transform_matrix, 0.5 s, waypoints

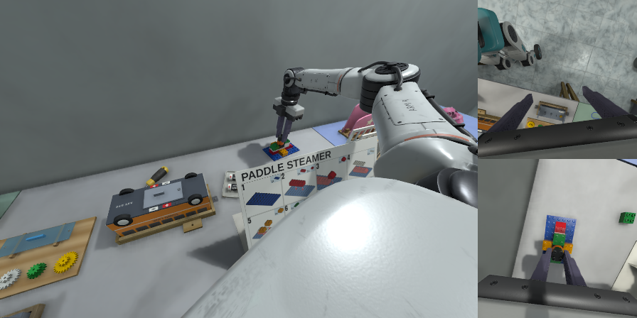R 460 -621 87, 0 0 -100, -97 24 0, 30. L 254 432 305, 0 0 -100, 0 100 0, 128. Base. Head -42 43. Camera 131 -56 531, 54 -49 -68, -67 -74 0
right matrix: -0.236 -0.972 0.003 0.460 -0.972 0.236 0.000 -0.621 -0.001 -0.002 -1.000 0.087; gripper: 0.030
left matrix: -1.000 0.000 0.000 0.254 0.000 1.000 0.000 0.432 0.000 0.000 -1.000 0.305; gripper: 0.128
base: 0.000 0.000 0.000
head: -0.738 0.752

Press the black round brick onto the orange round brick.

right matrix: -0.237 -0.972 0.002 0.460 -0.972 0.237 0.000 -0.621 -0.001 -0.002 -1.000 0.088; gripper: 0.048
left matrix: -1.000 0.000 0.000 0.254 0.000 1.000 0.000 0.432 0.000 0.000 -1.000 0.304
